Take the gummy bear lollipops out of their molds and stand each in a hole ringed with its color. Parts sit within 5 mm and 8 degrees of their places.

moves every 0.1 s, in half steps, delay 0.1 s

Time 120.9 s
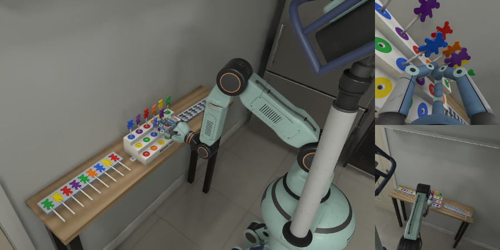C540 R484699494420499560554457572001t500493646i493498633m492507646e545613453

R500510500
R500512500
R500512500
R500512500
R500510500
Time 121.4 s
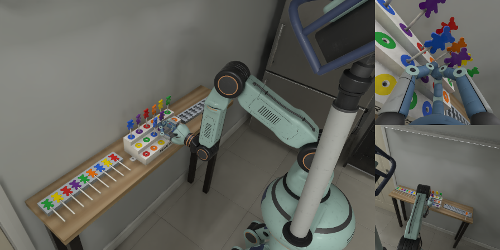C540 R484701494420499560554457572001t500493646i493498633m492507646e544615454

R500508500
hold
hold
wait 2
Rt500499498m498500498
Rt500492499m494504500
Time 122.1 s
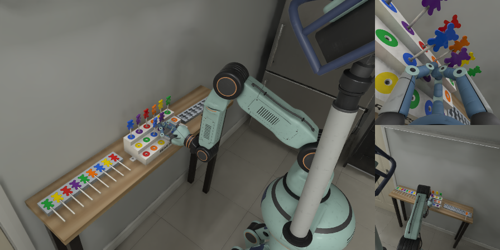C540 R484703494420499560554457572002t500492646i493498633m491507645e544617454

Rt500492499m494504500
Rt500491500m492504500
Rt500496501m496501501
Rm499499501
Rt500501501m501498501
hold
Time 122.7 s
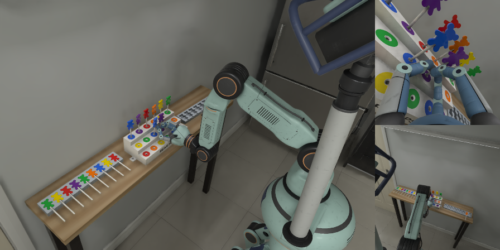C540 R484703494420499560554457572014t500482646i494496634m483511646e544617454

hold
hold
R507498496498500497500
R512494490494500490500
R522488482488500484500
R532486483483502477500
